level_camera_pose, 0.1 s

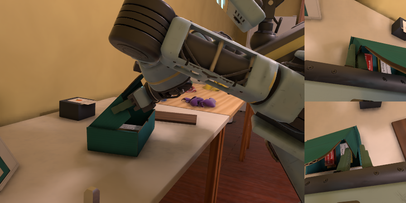R -6 170 1055, -69 71 12, 20 3 98, 23. L -95 207 829, -82 53 24, 24 -8 97, 3. Base. Camera 1135, 1 21 98, 100 -6 0
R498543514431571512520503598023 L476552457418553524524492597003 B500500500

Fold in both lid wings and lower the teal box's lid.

R499543513429569513521502598000 L476552456418553524524492597000
